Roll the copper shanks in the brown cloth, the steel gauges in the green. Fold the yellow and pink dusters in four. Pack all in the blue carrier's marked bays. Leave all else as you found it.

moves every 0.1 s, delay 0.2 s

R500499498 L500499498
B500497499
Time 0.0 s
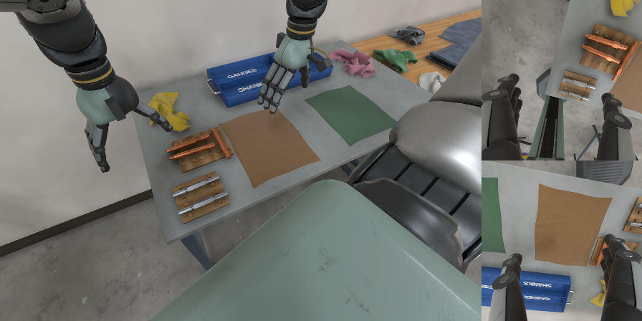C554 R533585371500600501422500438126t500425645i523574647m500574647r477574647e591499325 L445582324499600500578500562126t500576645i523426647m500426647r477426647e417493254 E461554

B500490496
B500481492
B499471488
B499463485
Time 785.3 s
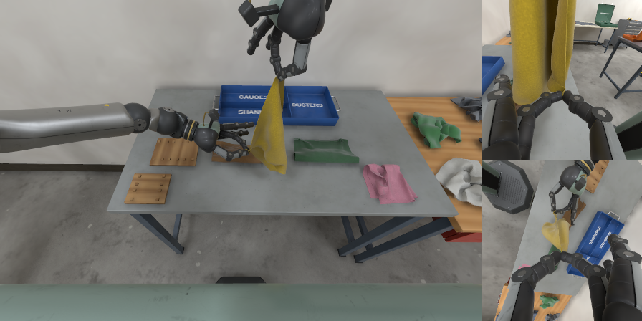C555 R521556346491598518455480587000t500491644i523578645m500504644r477578645e587484287 L504618346593534484483500401000t500509644i523413642m500496644r477411640e388559303 E500554

hold
hold
hold
hold
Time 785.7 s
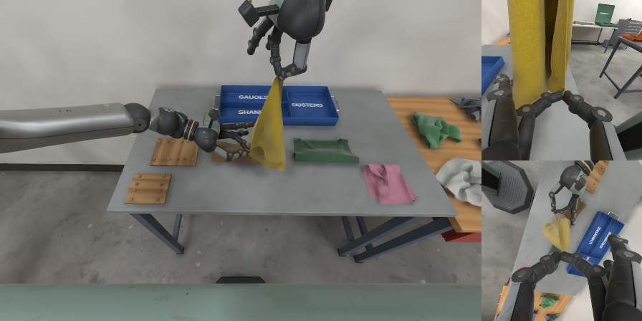C555 R521556346491598518455480587000t500491644i523578645m500504644r477578645e587484287 L504618346593534484483500401000t500509644i523413642m500496644r477411640e388559303 E500554

hold
hold
hold
hold
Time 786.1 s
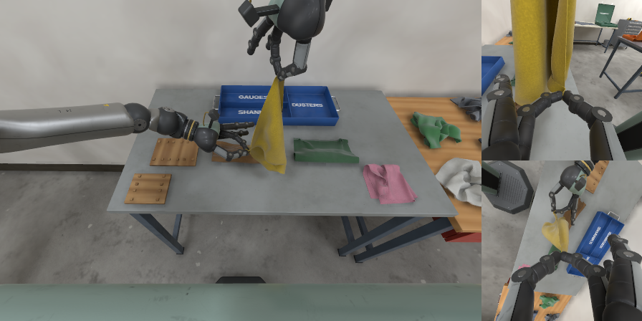C555 R521556346491598518455480587000t500491644i523578645m500504644r477578645e587484287 L504618346593534484483500401000t500509644i523413642m500496644r477411640e388559303 E500554

hold
hold
hold
hold
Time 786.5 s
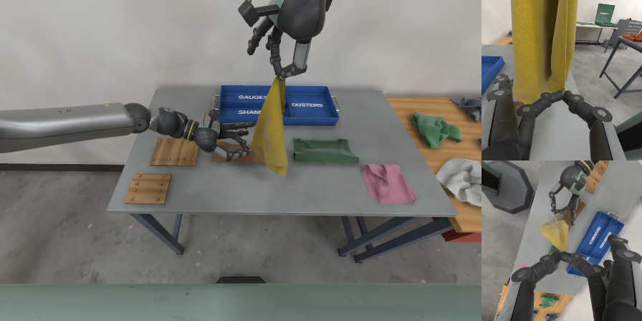C555 R521556346491598518455480587000t500491644i523578645m500504644r477578645e587484287 L504618346593534484483500401000t500509644i523413642m500496644r477411640e388559303 E500554

hold
hold
hold
hold
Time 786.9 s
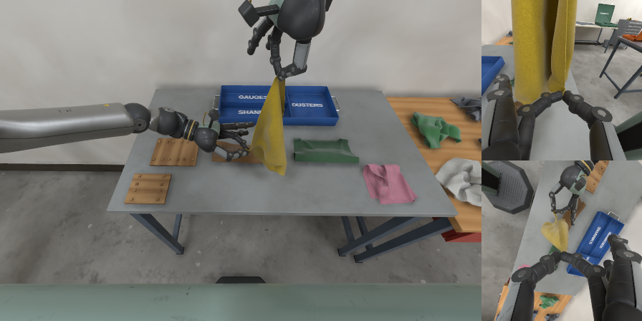C555 R521556346491598518455480587000t500491644i523578645m500504644r477578645e587484287 L504618346593534484483500401000t500509644i523413642m500496644r477411640e388559303 E500554

hold
hold
hold
hold
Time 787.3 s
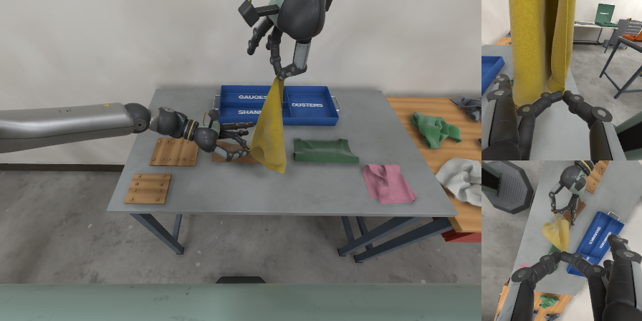C555 R521556346491598518455480587000t500491644i523578645m500504644r477578645e587484287 L504618346593534484483500401000t500509644i523413642m500496644r477411640e388559303 E500554

hold
hold
hold
hold
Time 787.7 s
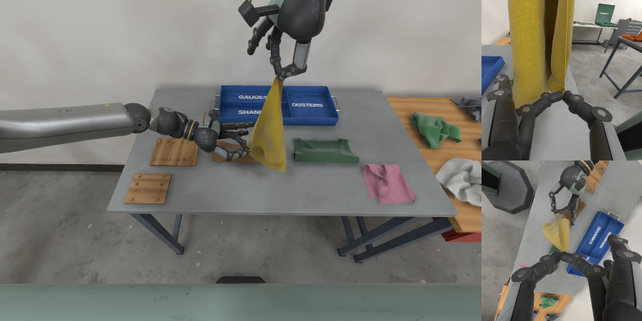C555 R521556346491598518455480587000t500491644i523578645m500504644r477578645e587484287 L504618346593534484483500401000t500509644i523413642m500496644r477411640e388559303 E500554

hold
hold
hold
hold
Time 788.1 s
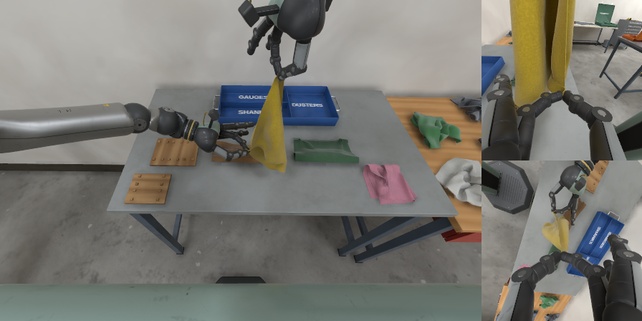C555 R521556346491598518455480587000t500491644i523578645m500504644r477578645e587484287 L504618346593534484483500401000t500509644i523413642m500496644r477411640e388559303 E500554

hold
hold
hold
hold
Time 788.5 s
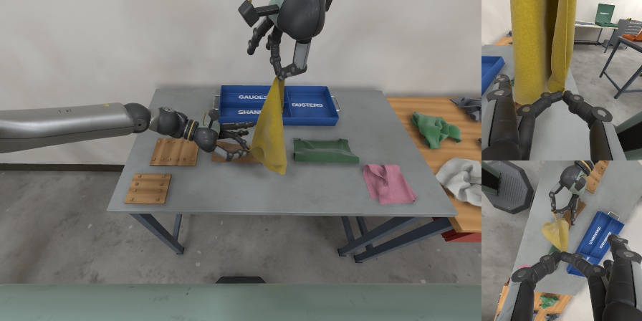C555 R521556346491598518455480587000t500491644i523578645m500504644r477578645e587484287 L504618346593534484483500401000t500509644i523413642m500496644r477411640e388559303 E500554

hold
Lt500489495i500496497m500515493r500499499
Lt500494498i500492494m500508497r500495497
L501500499t500502500i500486490m500496501r500489491
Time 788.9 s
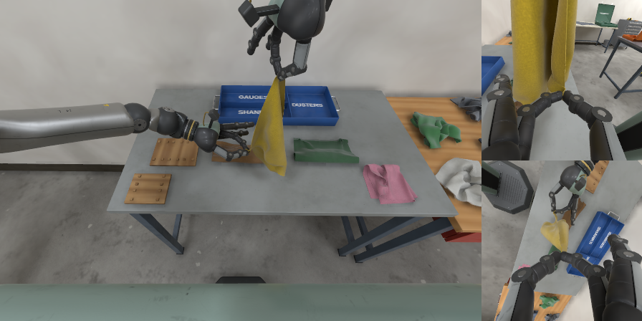C555 R521556346491598518455480587000t500491644i523578645m500504644r477578645e587484287 L504618346593534484483500401000t500509644i523413642m500496644r477411640e388559303 E500554

Lt500505501i500488491m500492502
L502500498t500505501m500491502r500491493
L502500498t500507501m500491502
L502501499t500504501i500496497m500496501
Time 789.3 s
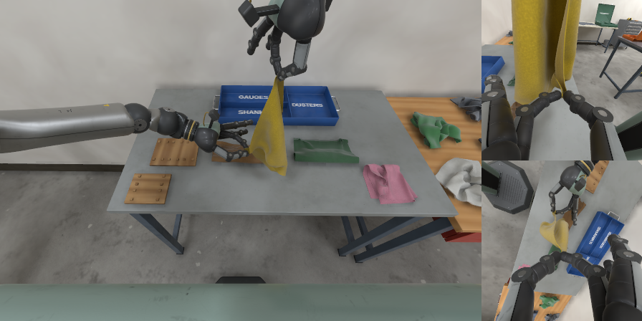C555 R521556346491598518455480587000t500491644i523578645m500504644r477578645e587484287 L504618346593534484483500401003t500512644i523404635m500491646r477406636e388559303 E500554

Lt500505500m500495500r500496497
Lt500502500i500496497m500498500r500496496
Lt500505500i500496496m500495500r500496496
L501500498
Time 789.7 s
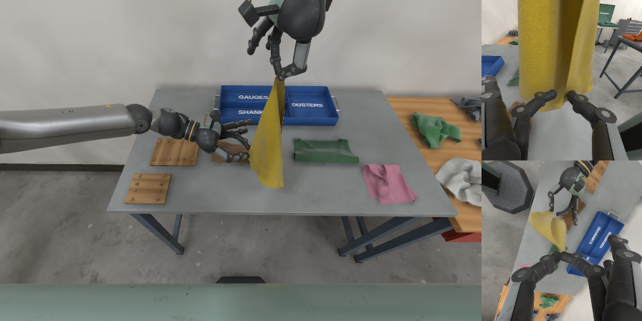C555 R521556346491598518455480587000t500491644i523578645m500504644r477578645e587484287 L505619346593534484483500401015t500517645i523401632m500484647r477401633e388560303 E500554

Li500497497
Li500497498
hold
Li500497497
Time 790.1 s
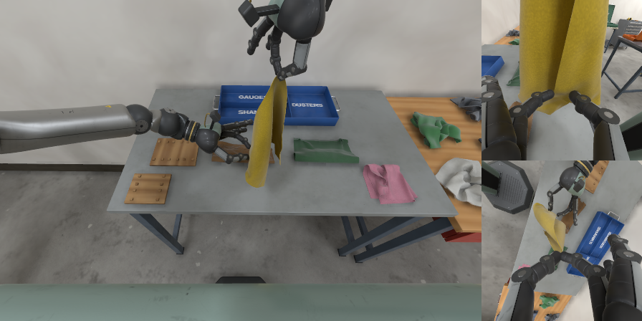C555 R521556346491598518455480587000t500491644i523578645m500504644r477578645e587484287 L505619345593534484483500401023t500521645i523401632m500480647r477398629e388560303 E500554

hold
Li500499499
hold
hold
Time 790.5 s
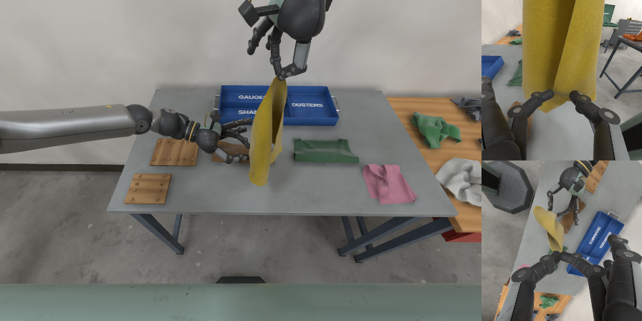C555 R521556346491598518455480587000t500491644i523578645m500504644r477578645e587484287 L505619345593534484483500401024t500521645i523398629m500480647r477398629e388560303 E500554

hold
hold
hold
hold
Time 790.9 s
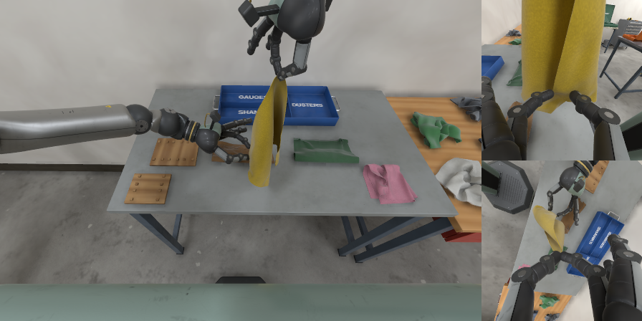C555 R521556346491598518455480587000t500491644i523578645m500504644r477578645e587484287 L505619345593534484483500401024t500521645i523397629m500480647r477398629e388560303 E500554

hold
hold
hold
hold
